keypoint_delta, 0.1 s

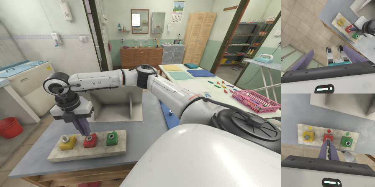R -260 402 264, 0 100 0, 100 0 10, 11. L -348 144 45, 0 100 0, 62 0 78, 128. Base. Head -52 34. Camera 535, 0 57 82, 100 0 0

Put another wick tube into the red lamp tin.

R500506500511500501489500499 B500500500 E500500
